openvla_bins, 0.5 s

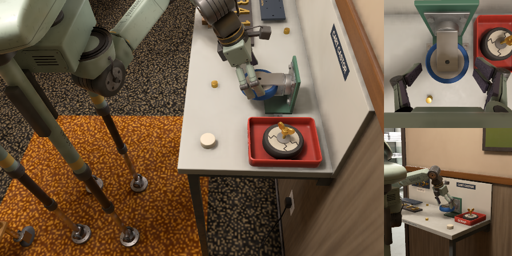R 168 -133 836, 49 55 67, -8 80 -59, 108. Camera 1549, -8 -60 -79

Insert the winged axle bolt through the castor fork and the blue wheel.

136 150 86 145 134 182 103
